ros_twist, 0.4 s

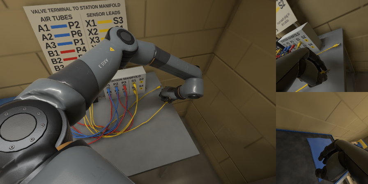R 348 -452 316, -1 1 -100, 3 -100 -1, 23, tips 17 27 123, 25 66 124, 6 66 125, -13 40 67. L 591 174 66, 8 0 -100, -9 -100 -1, 8, tips 17 -36 123, 25 -60 124, 6 -61 124, -13 -42 57. Base. Head 35 48. Camera 115 45 651, 55 38 -74, 57 -82 0

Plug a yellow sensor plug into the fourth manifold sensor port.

right_twist: {linear: {x: 0.000, y: 0.000, z: 0.000}, angular: {x: 0.00, y: 0.00, z: 0.00}}
right_gripper: {position: 0.022}
right_thumb: {thumb_x: 0.000, thumb_y: 0.000, thumb_z: 0.000}
right_index: {index_x: 0.000, index_y: 0.000, index_z: 0.000}
right_middle: {middle_x: 0.000, middle_y: 0.000, middle_z: 0.000}
right_ring: {ring_x: 0.000, ring_y: 0.000, ring_z: 0.000}
left_twist: {linear: {x: -0.066, y: 0.035, z: 0.070}, angular: {x: 0.04, y: 0.02, z: 0.71}}
left_gripper: {position: 0.000}
left_thumb: {thumb_x: 0.000, thumb_y: 0.000, thumb_z: 0.000}
left_index: {index_x: 0.000, index_y: 0.000, index_z: 0.000}
left_middle: {middle_x: 0.000, middle_y: 0.000, middle_z: 0.000}
left_ring: {ring_x: 0.000, ring_y: 0.000, ring_z: 0.000}
cmd_vel: {linear: {x: 0.000, y: 0.000}, angular: {z: 0.000}}
head: {pan: 0.00, tilt: 0.00}
